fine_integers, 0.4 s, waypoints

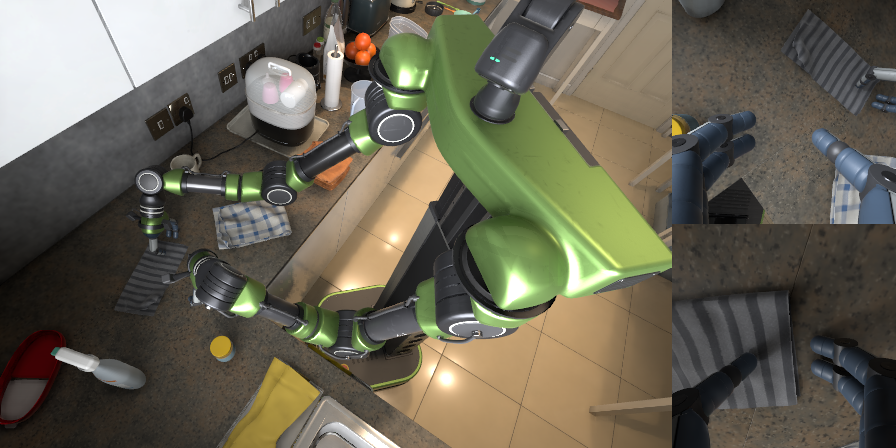R 715 -249 927, 2 2 -100, -38 -93 -3, 47, tips 0 -33 145, 12 31 146, -12 31 146. L 592 -21 1082, 40 -14 -91, 13 -97 21, 50, tips 0 34 145, 12 -33 146, -12 -33 147. Base. Camera 381 358 1903, -18 -51 -84, -97 21 9
71496,-24947,92708,-30591,6009,-183,4712,0,-3276,14522,1151,3143,14623,-1151,3148,14607,59228,-2053,108210,28935,2598,5881,4951,0,3383,14546,1151,-3275,14630,-1152,-3281,14651,0,0,0

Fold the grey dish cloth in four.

71562,-24696,92307,-30527,5992,-171,3792,0,-2776,14522,1151,2626,14632,-1152,2657,14623,59282,-2061,108189,28938,2598,5878,4945,0,3389,14541,1152,-3285,14624,-1152,-3323,14645,-6,-5,1
